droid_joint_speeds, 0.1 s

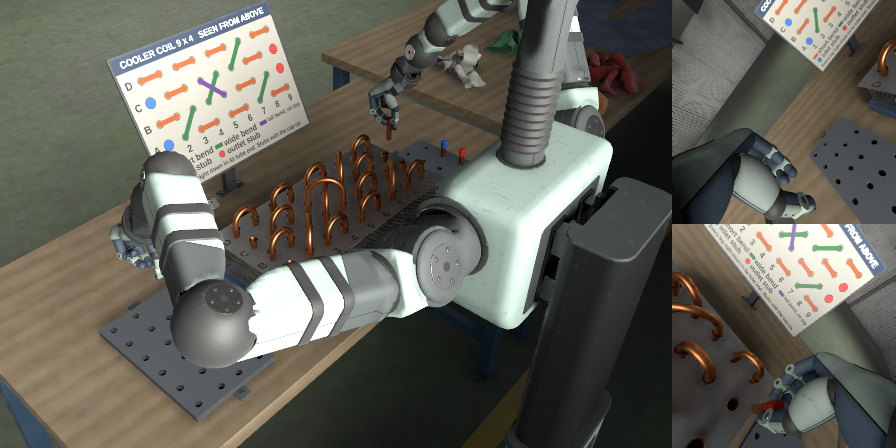R joints 152 19 -2 115 8 -6 -17, 505 -281 1066, -12 1 -99, 99 -1 -12, 9, tips 13 13 105, 18 34 97, 4 35 94, -8 28 56. L joints 151 76 46 114 69 3 -55, 468 379 1114, -1 1 -100, -100 1 1, 18, tips 13 -4 104, 16 -35 98, 4 -35 94, -8 -27 57. Torso joints 803. Base. Camera -284 782 1838, 51 -59 -63, -75 -66 0

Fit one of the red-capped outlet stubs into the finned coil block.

[-0.04, -0.11, 0.12, 0.12, 0.04, 0.13, 0.17, 1.00, 0.000, 0.000, 0.000, 0.000, 0.000, 0.000, 0.000, 0.000, 0.000, 0.000, 0.000, 0.000, 0.00, 0.00, 0.00, 0.00, 0.00, 0.00, 0.00, 0.78, 0.000, 0.000, 0.000, 0.000, 0.000, 0.000, 0.000, 0.000, 0.000, 0.000, 0.000, 0.000, 0.000, 0.000, 0.000, 0.00]
